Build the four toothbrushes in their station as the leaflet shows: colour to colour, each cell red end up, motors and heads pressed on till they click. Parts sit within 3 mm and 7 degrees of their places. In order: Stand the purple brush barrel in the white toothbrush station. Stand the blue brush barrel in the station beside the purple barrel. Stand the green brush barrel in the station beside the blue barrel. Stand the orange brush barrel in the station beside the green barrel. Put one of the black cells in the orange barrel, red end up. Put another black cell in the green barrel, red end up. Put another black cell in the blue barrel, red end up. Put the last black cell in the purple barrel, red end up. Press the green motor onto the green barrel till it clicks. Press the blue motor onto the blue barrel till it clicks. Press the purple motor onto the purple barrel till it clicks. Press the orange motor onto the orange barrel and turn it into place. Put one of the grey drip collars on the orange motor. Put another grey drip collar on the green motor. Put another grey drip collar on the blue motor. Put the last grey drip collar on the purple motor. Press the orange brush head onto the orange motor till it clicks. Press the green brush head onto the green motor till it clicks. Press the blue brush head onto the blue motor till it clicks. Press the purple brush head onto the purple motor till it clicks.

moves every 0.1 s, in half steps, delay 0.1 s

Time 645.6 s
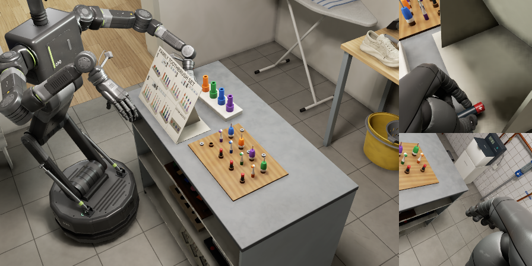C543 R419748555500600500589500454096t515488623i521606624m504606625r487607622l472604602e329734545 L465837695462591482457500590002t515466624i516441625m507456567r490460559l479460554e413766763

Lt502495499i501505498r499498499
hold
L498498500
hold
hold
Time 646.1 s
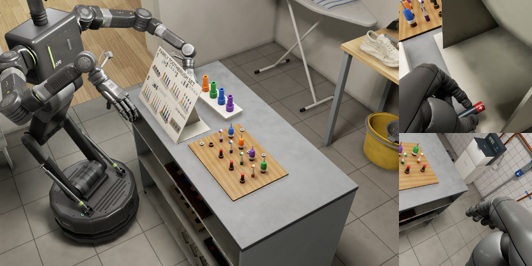C543 R419748555500600500589500454096t515488623i521606624m504606625r487607622l472604602e329734545 L465836695462591482457500590002t516466624i516441625m507456566r490458558l478459553e413766763

hold
L496498501
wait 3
L499488508
L500482518
L501478522
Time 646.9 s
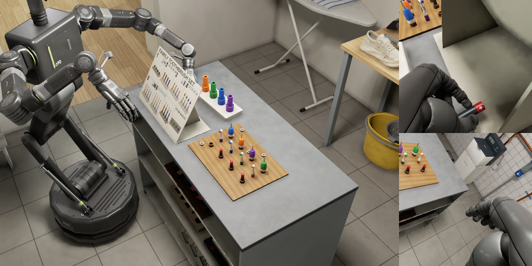C543 R419748555500600500589500454096t515488623i521606624m504606625r487607622l472604602e329734545 L465835697462591482457500590002t516466624i516441625m507456566r490458558l478459553e412765765

L499478522
L499474522e498480514
L501472524
L506464533
L507454539
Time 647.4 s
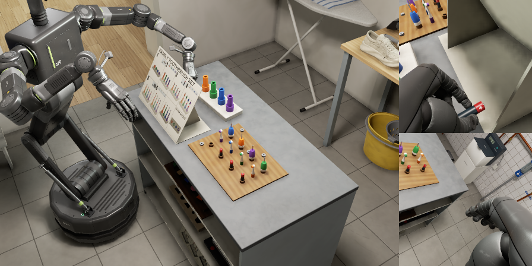C543 R419748555500600500589500454096t515488623i521606624m504606625r487607622l472604602e329734545 L465830702462591482457500590002t516466624i516441625m507456566r490458558l478459553e411761768

L507444549500504500500
L505442551500510500500
L501470551500522500500
L495506548500532502500t502493498i501506499
L491534549500536502500t502491497i501507498m500499499l500500499
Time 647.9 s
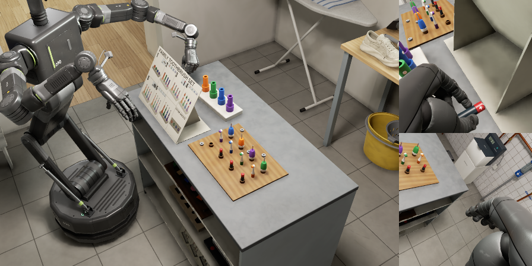C543 R419747556500600500589500454096t515488623i521606624m504606625r487607622l472604602e329734545 L467819716460591486467500595002t516466624i516441625m507456566r490458558l478459553e411758770

L489548549500532500500t502490497i501508497m500499498r500499499
L484556542502520500500t501492498i500507498m500499498r500499498l500499498
L481558532502508500500t501495499i500505499m500500499r500500499l500499499
L483556522m500501501r500501500l501500500
L490548513t501496499r500501501l501501501
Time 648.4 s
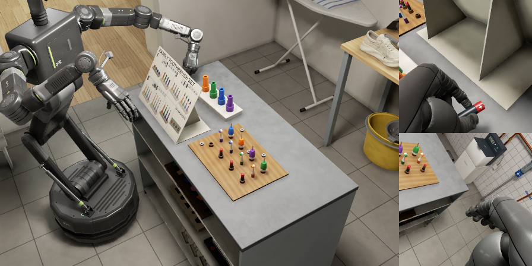C543 R419748555500600500589500454096t515488623i521606624m504606625r487607622l472604602e329734545 L465831727458590494486500599002t517465624i516441625m507455564r490457557l478458551e413763764

L495532503r500500501
L496522499
L498514498
L498510500
hold
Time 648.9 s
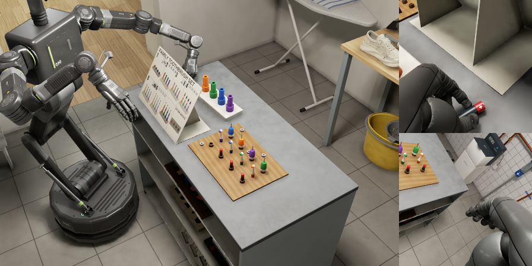C543 R419748555500600500589500454096t515488623i521606624m504606625r487607622l472604602e329734545 L464841729458590494486500599001t517465624i516441626m507456565r490458558l479459552e414768760

Lt500495499i501506498m500500501r500500501l500500501
L498500500t500493498i501508497
Lt500492498i501509497m500499500r500500499l500499500
Lt500490497i501510497m500499498l500499499
Lt500492498i501508498
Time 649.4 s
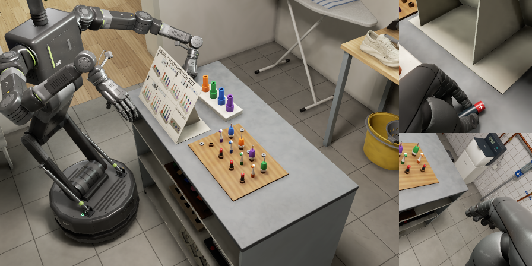C543 R419748555500600500589500454096t515488623i521606624m504606625r487607622l472604602e329734545 L464841729458590494486500599001t517465624i516441625m507456565r490458558l478459553e414768760

L498502500t500498499i500503499m500501500r500500501l500501500
Lt500501500i500499500m500501501l500501501
Lt500502500
Lt500502500i500497500m500500501
Lt500502500
